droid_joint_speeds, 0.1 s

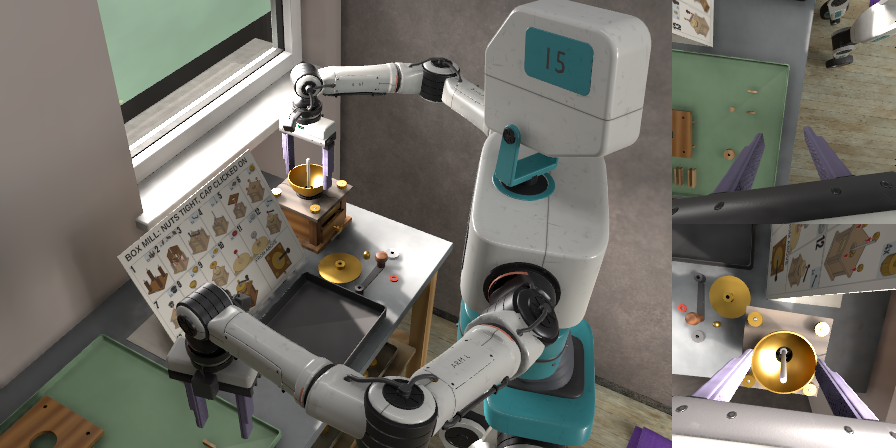R joints 88 49 -83 76 -92 95 -44, 544 -346 159, 0 0 -100, 94 -33 0, 97. L joints 124 62 -121 91 -74 90 -67, 470 400 227, 0 0 -100, -100 3 0, 64. Torso joints 375. Base. Camera 137 1009 1215, 18 -74 -65, -97 -24 0

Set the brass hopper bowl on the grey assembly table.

[0.25, -0.02, 0.09, -0.02, 0.08, 0.31, 0.01, 0.28, 0.01, 0.02, 0.00, 0.02, -0.01, 0.00, 0.00, 0.50, 0.001, 0.000, 0.000, 0.00]
